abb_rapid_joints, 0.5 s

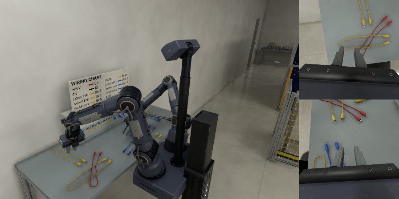R joints 27 44 31 108 10 30 -99, 456 -63 112, 6 71 -70, 100 -9 0, 26. L joints 12 1 -18 107 -3 46 -44, 408 407 253, 37 -7 -93, -21 -98 0, 26. Torso joints 531. Base. Camera -422 872 890, 53 -76 -37, -81 -58 2
T_ROB_R: MoveAbsJ [27.0,44.2,30.6,108.4,9.8,30.1,-98.7], vmax, fine, tool0;
T_ROB_R: g_MoveTo 25.6;
T_ROB_L: MoveAbsJ [11.5,0.9,-17.9,106.6,-2.5,46.3,-43.9], vmax, fine, tool0;
T_ROB_L: g_MoveTo 25.8;
Set_torso [531.0];
Set_base [0.0,0.0,0.0];

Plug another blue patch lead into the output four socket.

T_ROB_R: MoveAbsJ [20.2,54.1,28.6,106.6,1.9,33.1,-103.6], vmax, fine, tool0;
Set_base [0.2,0.0,0.0];
